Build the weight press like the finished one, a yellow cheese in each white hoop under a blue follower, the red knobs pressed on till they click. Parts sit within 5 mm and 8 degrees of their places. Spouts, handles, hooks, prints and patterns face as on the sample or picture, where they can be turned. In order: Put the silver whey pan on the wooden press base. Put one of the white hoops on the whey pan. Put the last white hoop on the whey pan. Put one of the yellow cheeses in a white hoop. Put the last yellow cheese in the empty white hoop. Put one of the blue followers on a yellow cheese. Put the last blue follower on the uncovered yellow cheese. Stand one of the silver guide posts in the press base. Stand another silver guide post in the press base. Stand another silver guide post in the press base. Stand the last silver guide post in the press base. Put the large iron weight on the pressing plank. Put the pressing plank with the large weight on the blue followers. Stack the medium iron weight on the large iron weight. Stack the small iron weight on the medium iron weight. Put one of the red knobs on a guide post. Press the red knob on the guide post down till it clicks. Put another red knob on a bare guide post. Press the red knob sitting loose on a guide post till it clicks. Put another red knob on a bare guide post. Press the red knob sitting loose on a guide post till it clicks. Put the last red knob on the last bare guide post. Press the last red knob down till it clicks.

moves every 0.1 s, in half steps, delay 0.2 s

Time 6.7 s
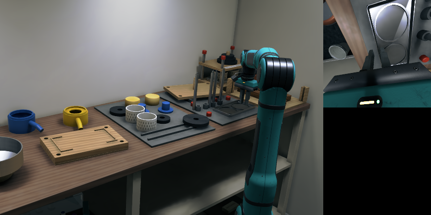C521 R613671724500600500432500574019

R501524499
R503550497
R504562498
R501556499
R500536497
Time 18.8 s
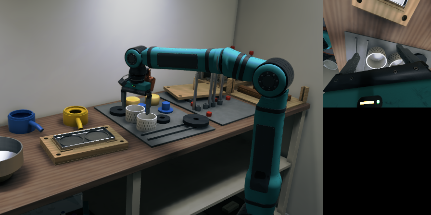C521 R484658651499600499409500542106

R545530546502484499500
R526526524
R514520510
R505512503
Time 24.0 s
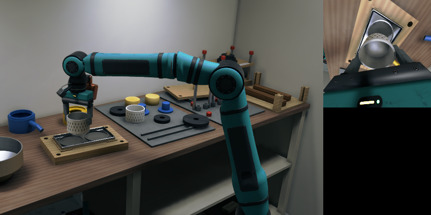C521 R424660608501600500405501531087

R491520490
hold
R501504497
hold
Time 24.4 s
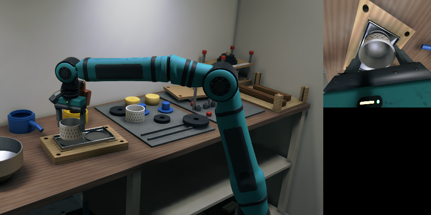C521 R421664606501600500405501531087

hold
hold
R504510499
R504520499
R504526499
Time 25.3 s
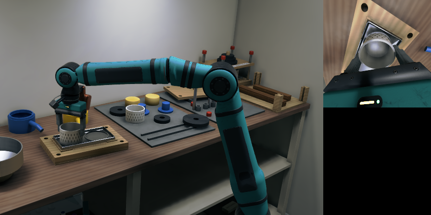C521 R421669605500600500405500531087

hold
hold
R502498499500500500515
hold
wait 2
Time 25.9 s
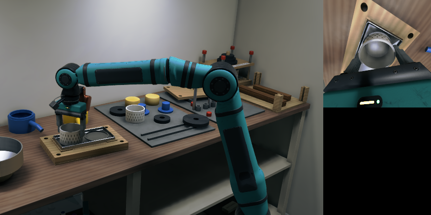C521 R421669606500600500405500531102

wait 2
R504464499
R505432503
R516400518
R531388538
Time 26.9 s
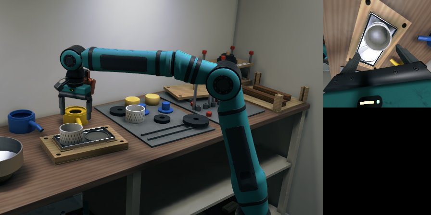C521 R427650614500600500405500531102

R594478619
R594484619
R594490621
R594496621
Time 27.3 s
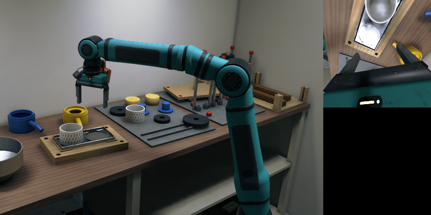C521 R441646633500600499405500531105

R594500621
R594506621
R594508621
R594514621
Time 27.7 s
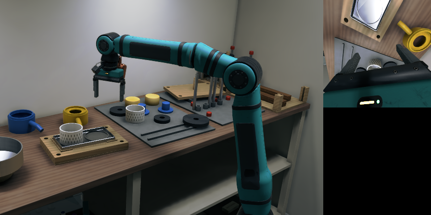C521 R456646652500600499405500531105

R594522619
R590530616
R582548602
R568564585
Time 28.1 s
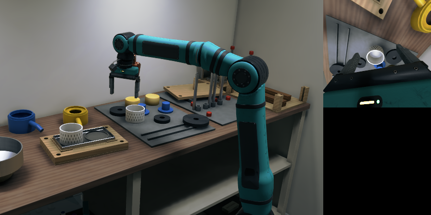C521 R470650671500600499405500531105

R546568557
R526562529
R512546511
R505532503
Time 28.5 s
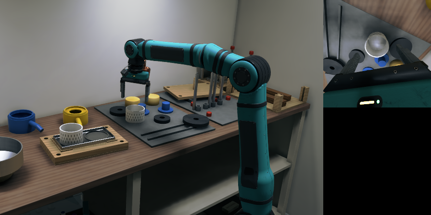C521 R479660682500600499405500531105

hold
hold
R502500499
hold
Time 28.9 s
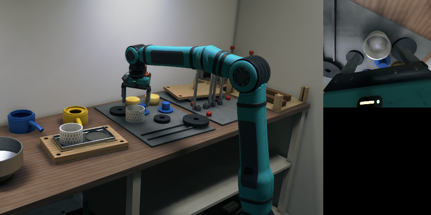C521 R479664683500600500405500531105

hold
R502524499
R502550499
R502564499
R502558499
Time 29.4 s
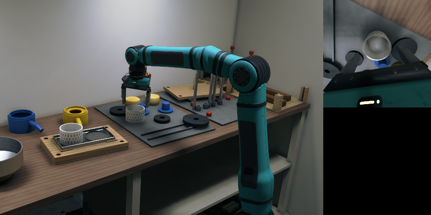C521 R479667683500600500405500531105

R503538497
hold
hold
R502500499501500502497
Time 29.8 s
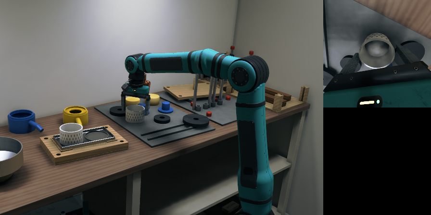C521 R479675682500600500405500531105

R502498499501500502496
hold
R502498499500500500497
hold
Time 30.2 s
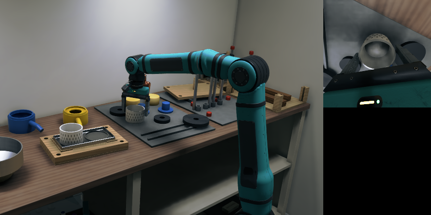C521 R479675682500600500405500531101

R502498499500500500497
hold
R504496499500500500497
hold
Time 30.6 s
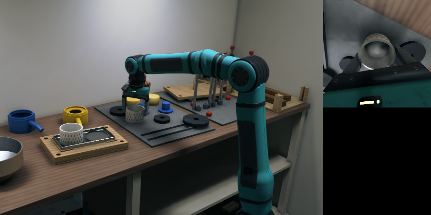C521 R479676683500600500405500531095

R502496499500500500497
hold
R502498499500500500497
hold
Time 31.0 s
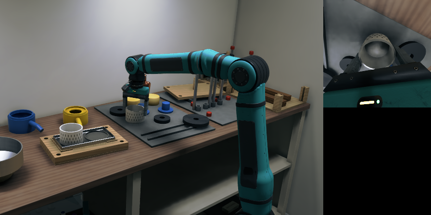C521 R479675683500600500405500531089

R502498499500500500497
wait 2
R496472489500500500508
R490446476
R474428445
R457426415
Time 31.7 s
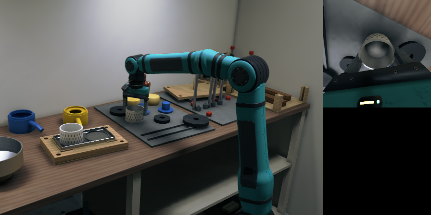C521 R478674682500600500405500531087

R444436392
R435446380
R434458376
R433466373
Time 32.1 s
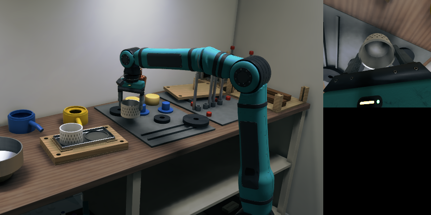C521 R471663669500600500405500531087

R432474371
R430480369
R430488369
R430494371
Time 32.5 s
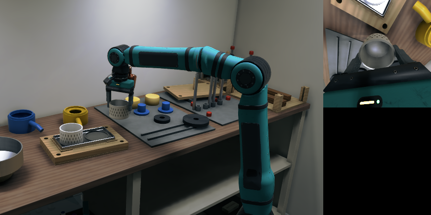C521 R460658650500600500405500531087

R434506376
R440514387
R454522412
R469526437
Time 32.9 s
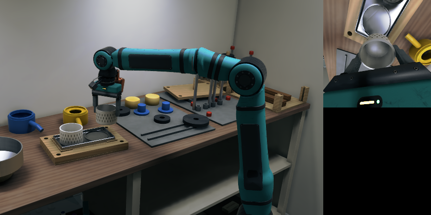C521 R449658630501600500405500531087

R484526465
R492520484
R498512494
hold
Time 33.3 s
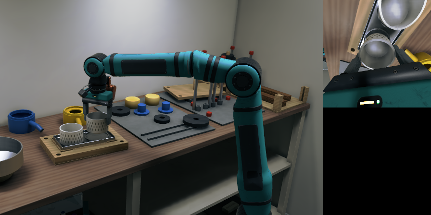C521 R444663620500600500405500531087

hold
hold
hold
R504510499
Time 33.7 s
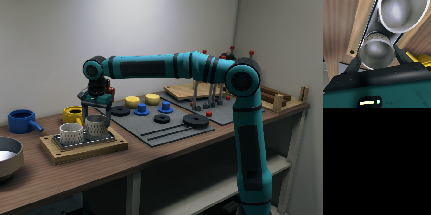C521 R443664620500600500405500531087

R504522499
R504528499
R504524499
R504514499
hold
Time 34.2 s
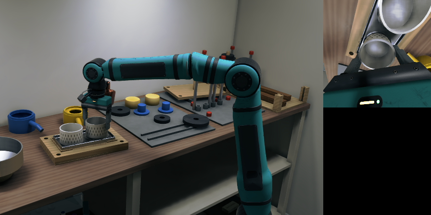C521 R443668620500600500405500531087

hold
hold
R502500499500500500515
hold
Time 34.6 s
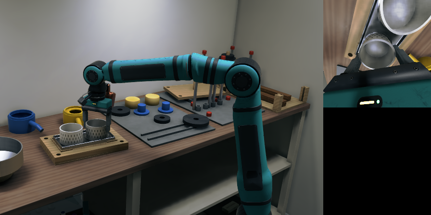C521 R444669620500600500405500531087

hold
hold
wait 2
R502464499
R503430503
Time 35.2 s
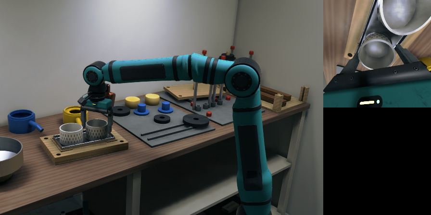C521 R444669620500600500405500531102

R509398520
R516388543
R524404580
R532430611
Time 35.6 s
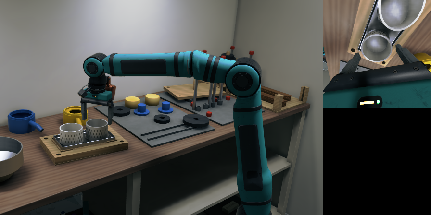C521 R444657622500600500405500531102

R539456632
R542472642502500499497
R545480643503500501496
R545486645
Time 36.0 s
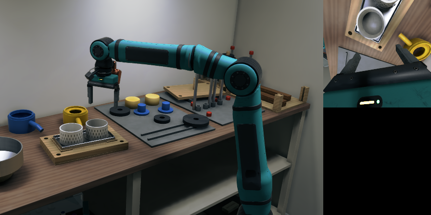C521 R449648641500600499405500531099

R546492647
R544496648
R544500648
R544502648502500499497
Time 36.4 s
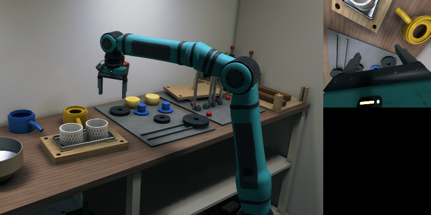C521 R456647664500600500405500531098

R544506648
R544510648
R543514646
R543518646
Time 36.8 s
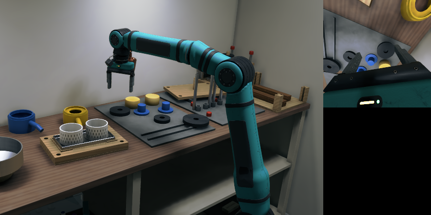C521 R462648688500600500405500531095

R543524644
R542532642
R539548626
R535564606
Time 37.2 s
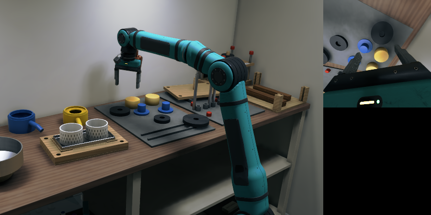C521 R469652711500600500405500531095

R523568570
R514562537
R507546515
R504532505
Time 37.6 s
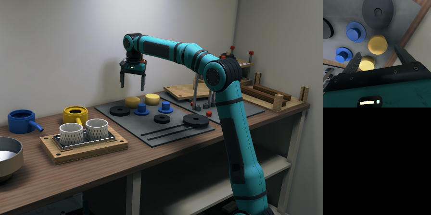C521 R473662725500600500405500531095

R503516501500500500500
hold
hold
hold
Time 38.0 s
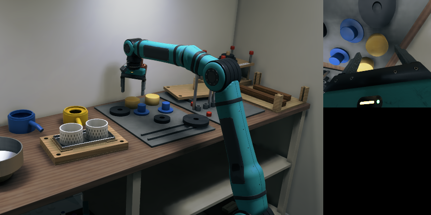C521 R473666725500600500405500531095

hold
R502518499
R502536499
R502544499
R502538499
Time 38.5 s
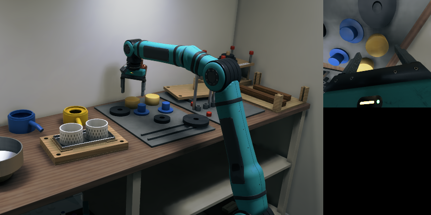C521 R473669725500600500405500531095

R503524497
hold
hold
R502498499500500500497
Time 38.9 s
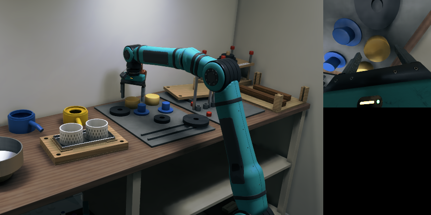C521 R473674725500600500405500531095

R502498499500500500496
hold
R504496499500500500497
R504496499
